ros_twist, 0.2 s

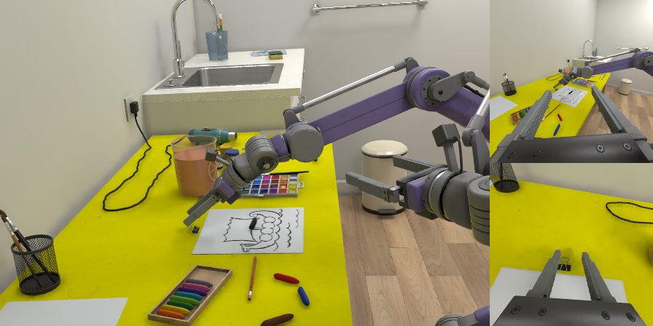R 782 -16 36, 77 -1 -64, 3 -100 5, 42. L 380 383 282, 52 -85 -7, -85 -52 11, 80. Camera 472 1252 588, 12 -94 -31, -99 -11 -7

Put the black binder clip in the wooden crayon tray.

right_twist: {linear: {x: 0.008, y: 0.039, z: -0.037}, angular: {x: 0.18, y: -0.01, z: -0.11}}
right_gripper: {position: 0.042}
left_twist: {linear: {x: 0.000, y: 0.000, z: 0.000}, angular: {x: 0.00, y: 0.00, z: 0.00}}
left_gripper: {position: 0.080}
